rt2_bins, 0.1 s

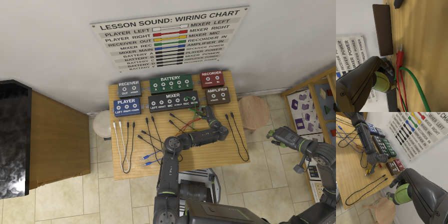R 419 -235 1077, 0 2 -100, 64 76 1, 6, tips 15 32 124, 15 62 126, 6 43 74, -10 40 66, -22 39 60. L 569 91 837, 18 77 -62, -98 20 -3, 6, tips 15 -32 124, 16 -62 125, 7 -44 75, -10 -40 66, -21 -39 60. Base. Camera 298 242 1965, 21 3 -98, 13 -99 0

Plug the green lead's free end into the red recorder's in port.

0 128 128 128 128 128 128 240 128 128 128 128 128 128 128 128 128 128 128 128 128 128 128 128 129 126 128 128 128 238 128 128 128 128 128 128 128 128 128 128 128 128 128 128 128 128 128 128
